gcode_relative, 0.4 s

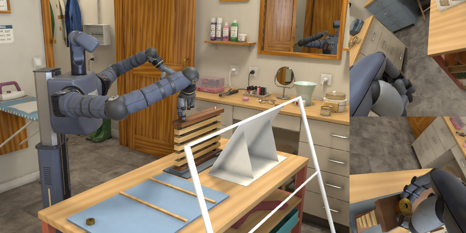R 571 -150 257, 0 1 -100, -25 97 1, 24, tips 15 27 124, 24 66 126, 6 65 126, -10 41 66, -21 39 59. L 423 431 273, 3 0 -100, -100 3 -3, 0, tips 21 -44 80, 17 -47 124, 6 -44 74, -10 -40 66, -22 -39 60. Base. Camera 760 -1720 687, -14 96 -26, 99 14 0

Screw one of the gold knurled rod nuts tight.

T1 G91 G1 X-0.9 Y-0.2 Z-0.6 A-0.2 B0.1 C-0.2 S6.2
T1 M100 (thumb) 1.1 10.5 -3.6
T1 M100 (index) -1.0 -7.4 -1.9
T1 M100 (middle) 0.0 -3.0 -2.7
T1 M100 (ring) 0.0 0.0 -3.2
T1 M100 (little) 0.0 -0.3 -1.9
